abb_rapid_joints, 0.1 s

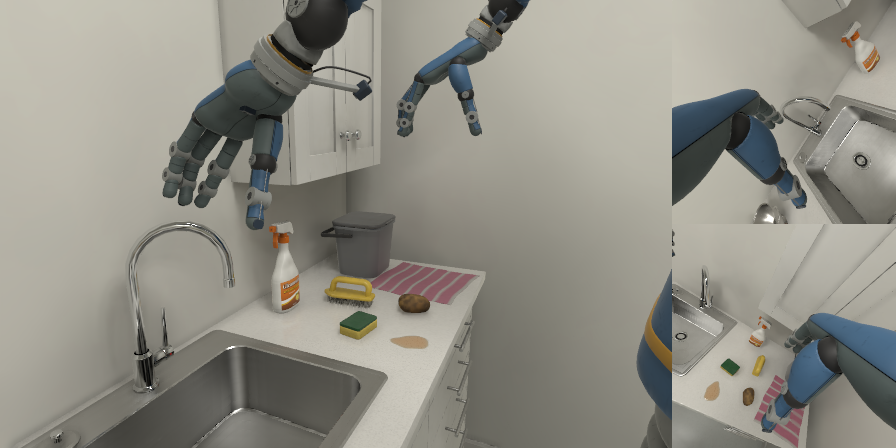R joints 160 -18 -30 122 -99 35 98, 610 -377 532, 0 0 -100, 100 0 0, 154, tips 26 -17 196, 37 167 199, 7 168 200, -22 168 194. L joints 142 -13 -1 100 -5 2 -9, 805 218 425, 17 31 -94, -94 33 -6, 154, tips 26 17 196, 37 -167 198, 7 -168 200, -22 -169 194. Torso joints 562. Camera 336 738 550, 44 -87 -23, -89 -45 -2
T_ROB_R: MoveAbsJ [159.9,-17.8,-29.8,121.8,-99.3,34.5,98.2], vmax, fine, tool0;
T_ROB_R: g_MoveTo 153.6;
T_ROB_R: Set_thumb [26.3,-17.3,196.4];
T_ROB_R: Set_index [37.1,167.0,198.5];
T_ROB_R: Set_middle [7.0,167.8,199.6];
T_ROB_R: Set_ring [-22.1,168.4,193.7];
T_ROB_L: MoveAbsJ [142.3,-12.9,-1.1,99.6,-4.7,1.8,-9.2], vmax, fine, tool0;
T_ROB_L: g_MoveTo 153.6;
T_ROB_L: Set_thumb [26.5,17.3,196.4];
T_ROB_L: Set_index [37.1,-167.1,198.5];
T_ROB_L: Set_middle [7.1,-167.7,199.6];
T_ROB_L: Set_ring [-22.1,-168.5,193.7];
Set_torso [561.7];

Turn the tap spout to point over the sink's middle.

T_ROB_R: MoveAbsJ [159.8,-17.7,-29.9,121.7,-99.5,34.8,98.4], vmax, fine, tool0;
T_ROB_L: MoveAbsJ [137.8,-22.6,-3.2,96.1,-5.1,6.9,-10.1], vmax, fine, tool0;
